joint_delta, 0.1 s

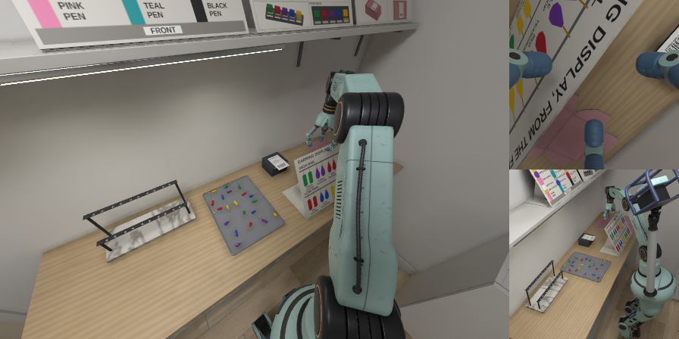R joints 45 39 58 5 82 -50, 424 -421 287, -5 6 -100, 100 7 -5, 73, tips 0 -45 145, 39 22 145, -39 22 144. Torso joints 284. Base. Camera 41 166 739, 61 -38 -70, -53 -85 0

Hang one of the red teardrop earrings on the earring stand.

R448482534491541484512t500493502i506503502m495503502
